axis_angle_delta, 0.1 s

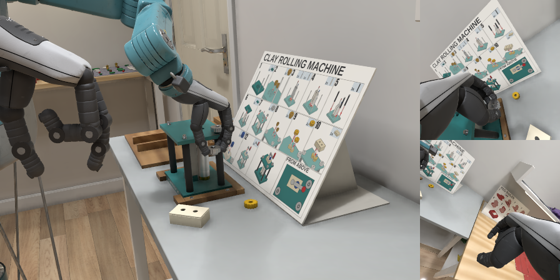R 448 -303 262, 0 0 -100, 97 26 0, 24, tips 15 19 125, 15 74 125, 6 43 74. L 499 138 129, 0 0 -100, -66 -75 0, 20, tips 15 -28 124, 24 -63 125, 6 -63 125. Base. Camera 668 -664 393, -20 93 -29, 98 19 -8

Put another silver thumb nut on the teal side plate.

right position: 0.0 0.0 0.0; rotation: -0.92 -0.29 -0.27 0.1; gripper: 2.5; thumb: 0.0 0.0 0.0; middle: 0.0 0.1 0.0
left position: -2.9 1.8 3.7; rotation: 0.02 0.14 -0.99 3.5; gripper: 0.5; thumb: 0.2 -1.4 -0.4; index: -0.1 0.8 -0.2; middle: 0.0 0.7 -0.2
base: 0.0 0.0 0.0
